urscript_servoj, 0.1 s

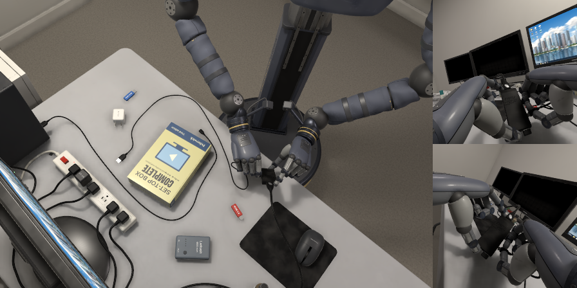R joints -5 33 -47 91 98 17 -62, 424 -106 46, 43 32 -84, 82 26 52, 0, tips 18 34 107, 19 54 109, 7 43 68, -10 41 61, -22 41 55. L joints 20 17 -91 74 -81 -59 149, 429 -55 71, 60 -52 -61, -74 -6 -67, 61, tips 15 5 124, 15 -97 125, 7 -45 63, -10 -43 56, -22 -42 51. Torso joints 830. Base. Camera 880 -230 1028, -48 0 -88, -14 99 7
servoj([-0.0796, 0.5757, -0.8247, 1.5921, 1.7176, 0.3011, -1.0787]) # right
rq_move(255) # right
set_thumb([0.018, 0.034, 0.107]) # right
set_index([0.019, 0.054, 0.109]) # right
set_middle([0.007, 0.043, 0.068]) # right
set_ring([-0.010, 0.041, 0.061]) # right
set_little([-0.022, 0.041, 0.055]) # right
servoj([0.3572, 0.2962, -1.5967, 1.2922, -1.4179, -1.0326, 2.6014]) # left
rq_move(92) # left
set_thumb([0.015, 0.005, 0.124]) # left
set_index([0.015, -0.097, 0.125]) # left
set_middle([0.007, -0.045, 0.063]) # left
set_ring([-0.010, -0.043, 0.056]) # left
set_little([-0.022, -0.042, 0.051]) # left
set_torso([0.830])
set_base([0.000, 0.000, 0.0000])

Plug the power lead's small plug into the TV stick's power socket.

servoj([-0.0772, 0.5766, -0.8235, 1.5954, 1.7313, 0.2999, -1.0909]) # right
rq_move(254) # right
set_thumb([0.018, 0.037, 0.105]) # right
set_index([0.019, 0.051, 0.106]) # right
set_little([-0.021, 0.041, 0.055]) # right
servoj([0.3566, 0.2946, -1.5970, 1.2903, -1.4200, -1.0345, 2.6028]) # left
rq_move(133) # left
set_thumb([0.017, -0.029, 0.125]) # left
set_index([0.017, -0.065, 0.125]) # left
set_base([0.000, 0.000, -0.0001])
